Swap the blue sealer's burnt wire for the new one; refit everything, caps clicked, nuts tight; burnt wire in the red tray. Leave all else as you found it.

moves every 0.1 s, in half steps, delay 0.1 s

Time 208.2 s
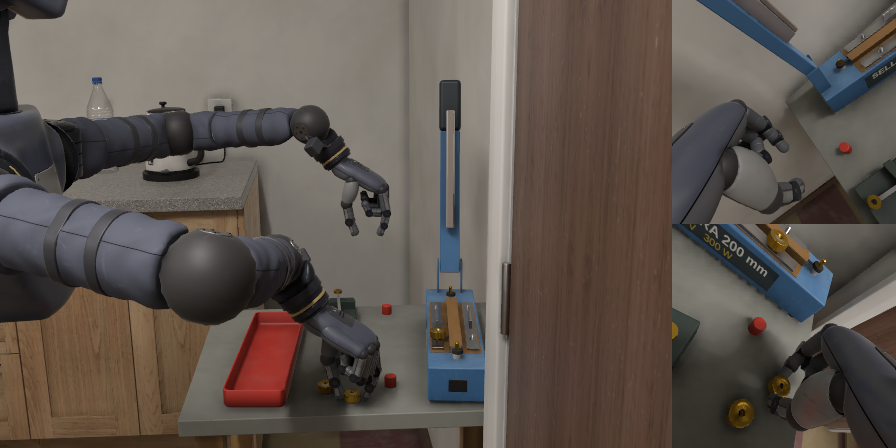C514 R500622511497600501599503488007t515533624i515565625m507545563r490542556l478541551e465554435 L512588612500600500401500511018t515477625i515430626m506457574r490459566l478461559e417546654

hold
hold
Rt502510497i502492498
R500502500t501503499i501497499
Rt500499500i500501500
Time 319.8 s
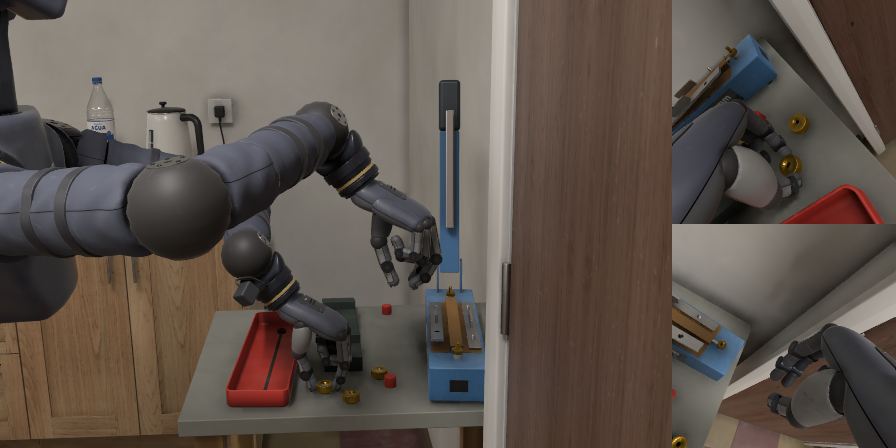C514 R518576499500600500599500489011t515534625i523559625m507560626r490540566l479539560e460535428 L491622519504600500401504512008t515471624i515439625m506456570r491460562l479460556e453568603

L500492500m500500497r500500497l500500498
L500480500
L500462500m500500497r500499497l500499498e507474503
L499442502
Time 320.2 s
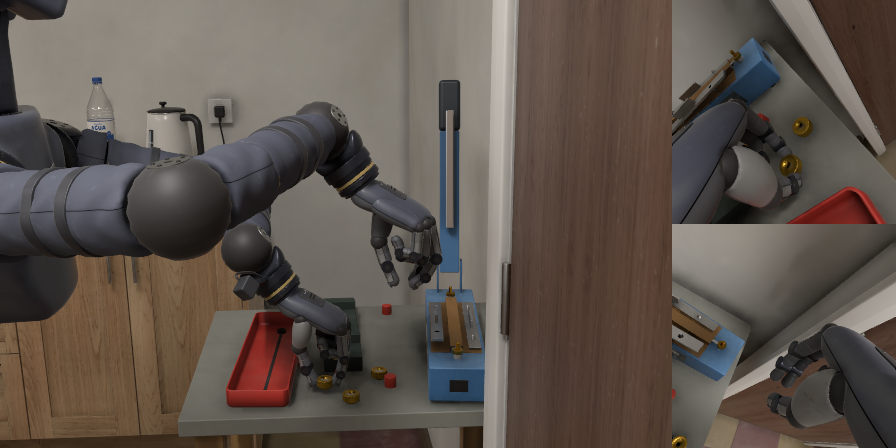C514 R518576499500600500599500489011t515534625i523559625m507560626r490540566l479539560e460535428 L491619519504600500401504512008t515471624i515439626m506456567r491460559l479460554e453567603

L518434513500494500500m500500497r499499498l500499498
L547438533501484503500
L570454550500476504500
L582472560498472504500m500499498r500498499l500499499e499476517
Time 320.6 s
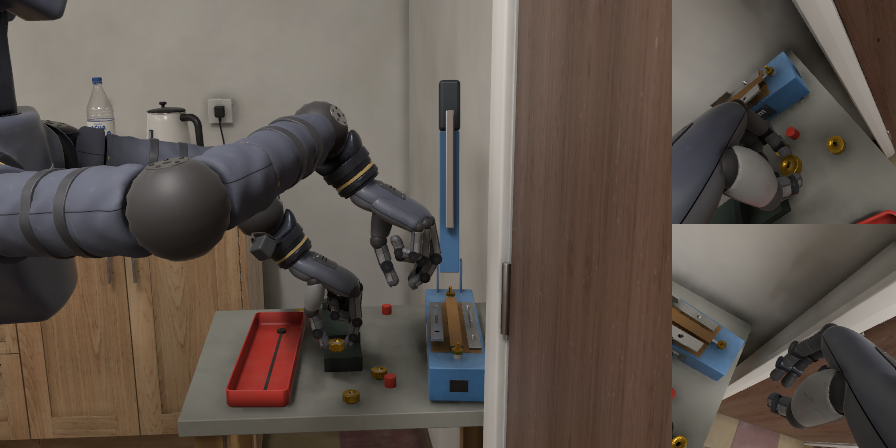C514 R518575499500600500599500489011t515534625i523559625m507560626r490540566l479539560e460535428 L498606524503600500400503504008t515471624i515439626m506456564r490459557l478459552e455560604

L589484565499470502500
L591486566499470502500
L589488565499470502500
L589486565499468502500
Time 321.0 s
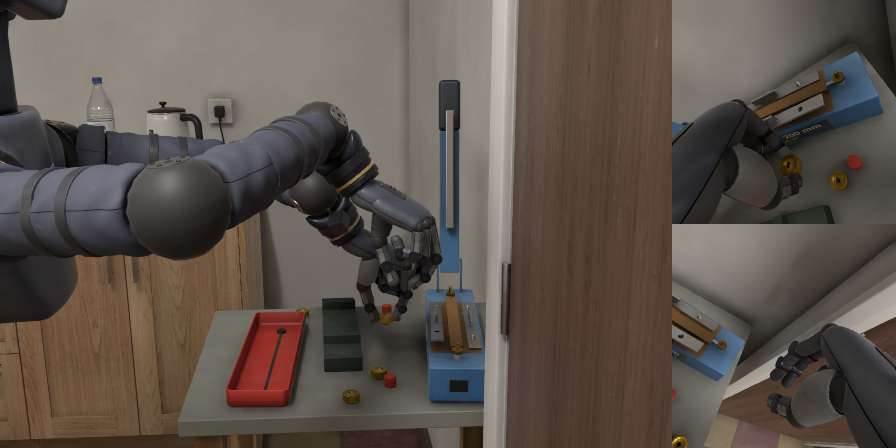C514 R518576499500600500599500489011t515534625i523559625m507560626r490540566l479539560e460535428 L518602538500600499402500481009t515471624i515439626m506455562r490457556l478458551e455556606

L588486563501468503500e506482477
L590486564501470503500e509478467
L588486563500470500500
L584488561500470500500
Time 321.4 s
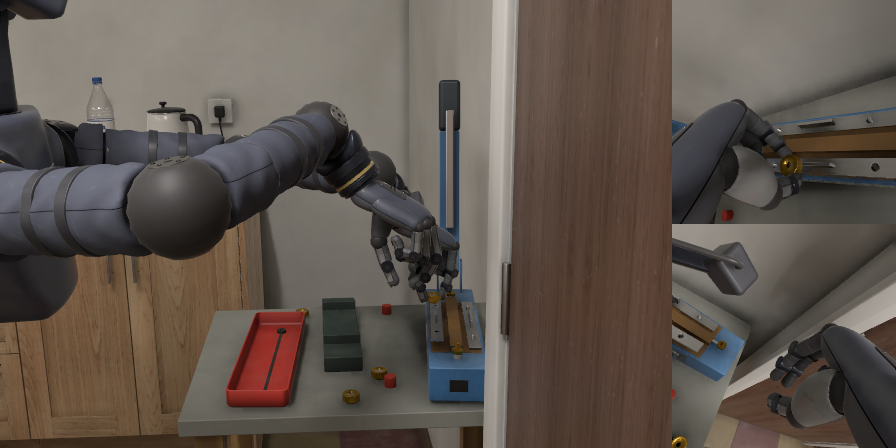C514 R518576499500600500599500489011t515534625i523559625m507560626r490540566l479539560e460535428 L538599553497600499409497458009t515471624i515439626m506455562r490457556l478458551e457552600

L569496547500476500500
L543514531500486500500
L522518515501494498500
L506510505
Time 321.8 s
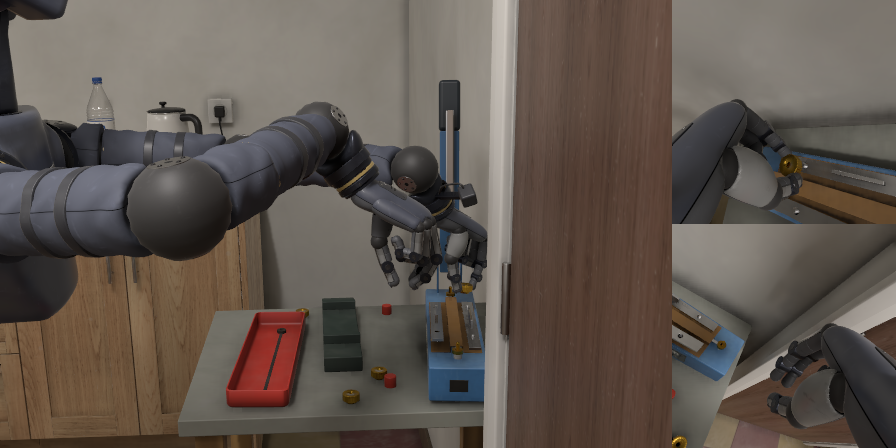C514 R518576499500600500599500489011t515534625i523559625m507560626r490540566l479539560e460535428 L550600562496600498417496445009t515471624i515439626m506455562r490457556l478458551e459551588

hold
hold
hold
L503500499500498500500
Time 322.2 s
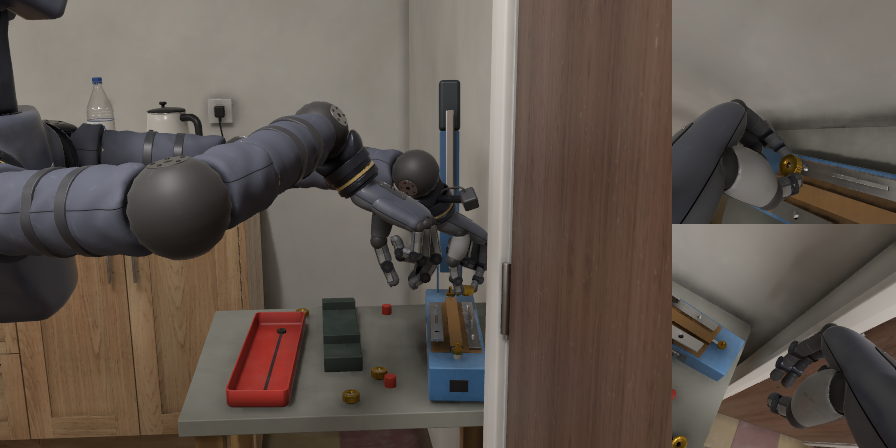C514 R518576499500600500599500489011t515534625i523559625m507560626r490540566l479539560e460535428 L551601562497600498417497445009t515471624i515439626m506455562r490457556l478458551e459551587

L504500502
hold
L500500500
L500504500
L500508500
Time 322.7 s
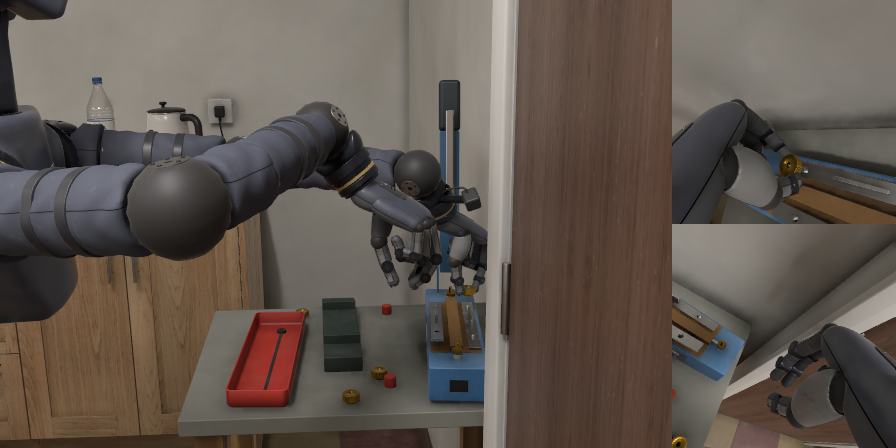C514 R518576499500600500599500489011t515534625i523559625m507560626r490540566l479539560e460535428 L551601562497600498417496444009t515471624i515439626m506455562r490457556l478458551e459551586

L500510500
L500510500
L498510499
L498512499
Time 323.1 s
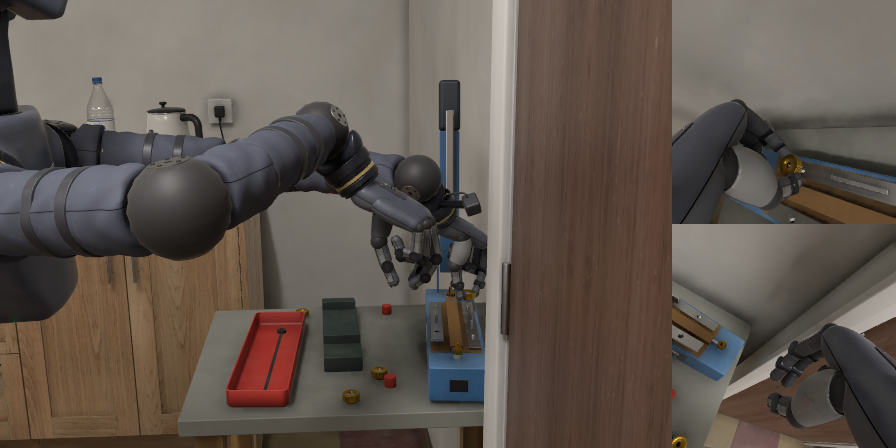C514 R518576499500600500599500489011t515534625i523559625m507560626r490540566l479539560e460535428 L551603562497600498417496444009t515471624i515439626m506455562r490457556l478458551e459552586

L500514500
L500514500
L500510500
hold
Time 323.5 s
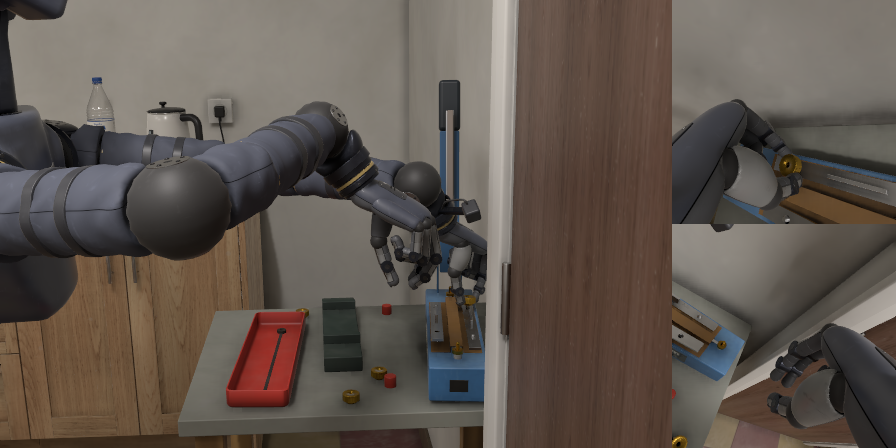C514 R518576499500600500599500489011t515534625i523559625m507560626r490540566l479539560e460535428 L551605562497600498417497444009t515471624i515439626m506455562r490457556l478458551e459554585

hold
hold
L500496500
L500484500
